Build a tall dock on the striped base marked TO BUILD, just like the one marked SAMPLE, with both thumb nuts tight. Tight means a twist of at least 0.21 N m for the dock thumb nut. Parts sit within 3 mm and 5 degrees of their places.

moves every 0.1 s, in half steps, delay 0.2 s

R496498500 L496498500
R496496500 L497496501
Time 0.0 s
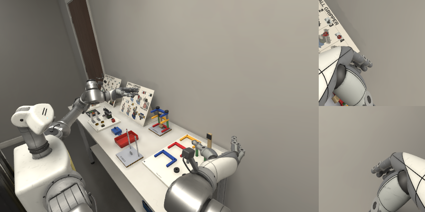C525 R533585354504510599600506495104t509490633i525612635m507613635r489613631e478653270 L450585488599510486488488401104t509510633i525388635m507387635r489387631e343613523

R497490501e502492501 L497492501e502494501
R497482501e502484501 L496484500e500488500
R496474500e500476500 L496476500e500478500
R496468500e500470500 L496470500e500472500
R496460500e502462501 L497462501e502464501
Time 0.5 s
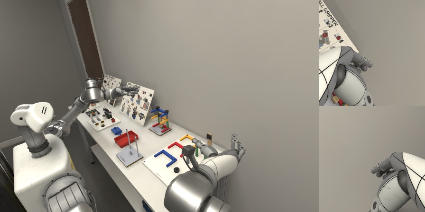C525 R534583354504510599600506495104t509490633i525612635m507613635r489613631e478651270 L450583488598511486488488401104t509510633i525388635m506387635r489387631e343612523

R497454501e502458501 L497456501e503460499
R497448501e504450502 L496448500e503454499
R497446501e504448500 L496446498e503452499
R496450500e503454499 L496452500e503458499
R496456498e502458501 L497458501e502462501
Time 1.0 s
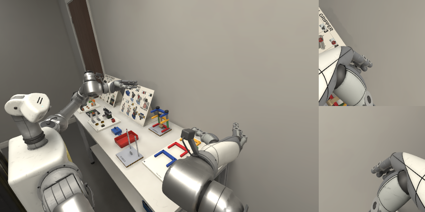C525 R534571354504510599600506495104t509490633i525612635m507613635r489613631e479641270 L450571488598511486488488401104t509510633i525388635m507387635r489387631e343602523

R496458500e499460502 L497458501e502462501
R497454501e502456501 L497454501e502458501
R497454501e502456501 L496456500e500460500
R496458500e500460500 L496460500e500462500
R496458500e500460500 L496458500e500462500
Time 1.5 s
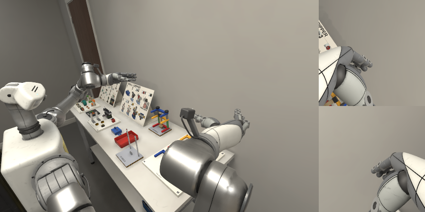C525 R534559354504510599600506495104t509490633i525612635m507613635r489613631e479629270 L450559488598511486488488401104t509510633i525388635m507387635r489387631e343590523

R496456500e502460501 L496458500e502462501
R496456500e502460501 L497458501e502462501
R497458501e500460500 L497460501e500462500
R497458501e500460500 L496460500e500462500
R496458500e499460502 L496460500e500462500
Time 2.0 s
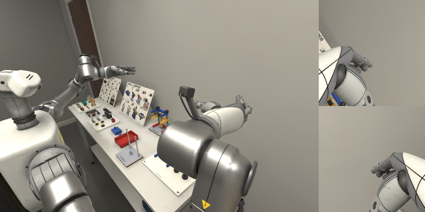C525 R533549354504510599600506495104t509490633i525612635m507613635r489613631e479618270 L450549488598511486488488401104t509510633i525388635m507387635r489387631e343579523

R496454500e501458503 L496454500e502458501
R496452500e502454501 L496452500e502456501
R496454500e502456501 L496454500e502458501
R496454500e502456501 L497454501e502458501
R497454501e500456500 L497456501e500458500
